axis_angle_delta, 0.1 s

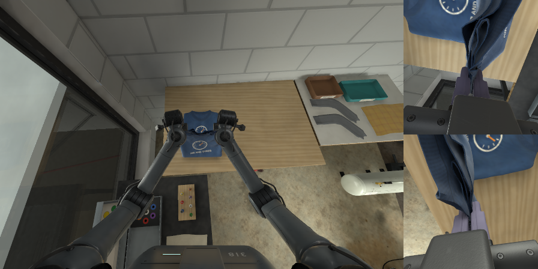R 513 -104 289, 12 0 -99, 99 0 12, 7. L 512 117 289, 11 0 -99, -99 0 -11, 8. Base. Head 0 69. Camera 216 0 1011, 36 0 -93, 0 -100 0

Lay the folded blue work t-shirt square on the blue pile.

right position: 1.5 0.1 -1.1; rotation: -0.04 1.00 0.01 0.5; gripper: 0.5
left position: 1.5 0.0 -1.1; rotation: 0.00 1.00 0.00 0.5; gripper: 0.7
base: 0.0 0.0 0.0
